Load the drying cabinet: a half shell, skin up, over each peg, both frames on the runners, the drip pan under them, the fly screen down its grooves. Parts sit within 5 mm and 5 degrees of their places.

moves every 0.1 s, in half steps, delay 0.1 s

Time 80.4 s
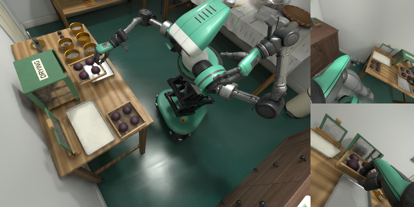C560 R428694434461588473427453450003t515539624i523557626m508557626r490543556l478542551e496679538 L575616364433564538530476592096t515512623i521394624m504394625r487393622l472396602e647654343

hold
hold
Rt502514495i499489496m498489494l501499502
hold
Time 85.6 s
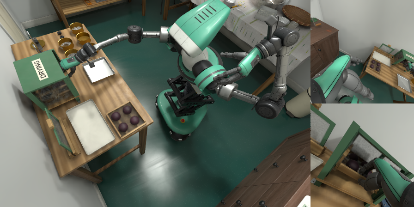C560 R384697403460588474425452454004t514539624i524557626m507558626r490543556l479539553e480679488 L575616364433564538530476592096t515512623i521394624m504394625r487393622l472396602e647654343

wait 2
R501498498500502500500
hold
R503498497499502502500
hold
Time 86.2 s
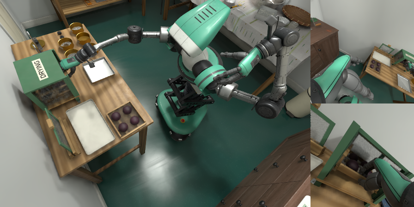C560 R384697403459588475425452455004t514539624i524557626m507558626r490543556l479539553e480678487 L575616364433564538530476592096t515512623i521394624m504394625r487393622l472396602e647654343

R503498499
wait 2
R503498499500500500500t501507498i499495498m499494497l500499501
Rt501500500i500500501m500499500l500500501
Rt500499500i500501500m500501500l500501500
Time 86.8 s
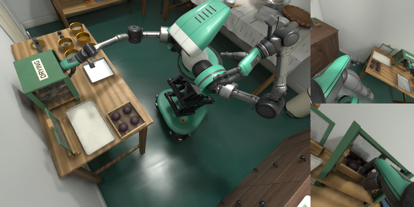C560 R384697403459588475425452455005t514538624i524558626m506558627r490543556l479538554e480678488 L575616364433564538530477592096t515512623i521394624m504394625r487393622l472396602e647654343

R501500498500500500500t500498500i500501500m500501500l500501500
Rt500498500i500502499m500502499
Rt501498499i500503499m500503499
Rt501492500i500507499m500507499r500498503l501500502
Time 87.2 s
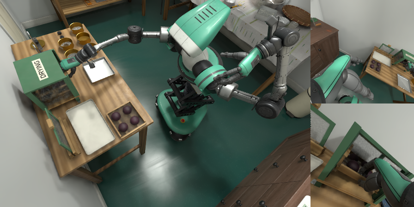C560 R384697403459588475425452455010t513535624i524560626m507561626r490544556l478539553e480678487 L576616364433564538530476592096t515512623i521394624m504394625r487393622l472396602e647654343

Rt502492500i500506500r500499503
Rt501494501i500504500m500503500r500499505
Rr500499503l500500502
R502488501r500497504
